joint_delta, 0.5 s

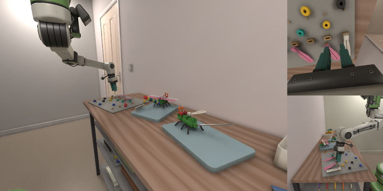R joints -84 78 97 64 -83 -70 7, 754 437 94, 15 3 -99, -20 98 0, 27. Torso joints 516. Base. Camera 306 -750 325, 54 81 -23, 83 -55 -1

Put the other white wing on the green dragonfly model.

R513497497419480512558500 B500500500
